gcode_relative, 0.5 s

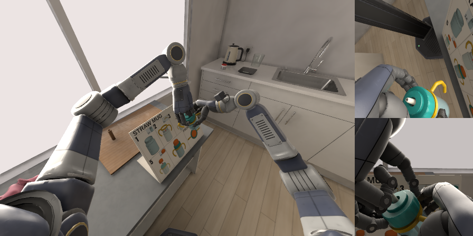R 537 18 265, -23 51 -83, 80 58 14, 52, tips 15 14 124, 21 81 125, 4 82 125, -12 79 122, -27 76 109. L 519 38 302, 36 -37 -86, 92 -1 39, 52, tips 15 -13 124, 23 -79 125, 6 -80 125, -10 -43 56, -22 -42 51. Base. Head 10 40. Camera 119 14 626, 75 13 -65, 17 -99 0

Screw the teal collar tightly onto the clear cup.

T1 G91 G1 X0.0 Y0.0 Z0.0 A0.0 B0.0 C0.0 S37.7
T2 G91 G1 X0.2 Y0.0 Z0.3 A0.0 B0.0 C0.0 S65.1
T2 M100 (thumb) -0.8 36.3 4.1
T2 M100 (index) 1.3 -20.6 2.1
T2 M100 (middle) 0.0 -21.6 3.3
T2 M100 (ring) 0.1 0.7 1.2
T2 M100 (little) -0.4 1.1 1.2
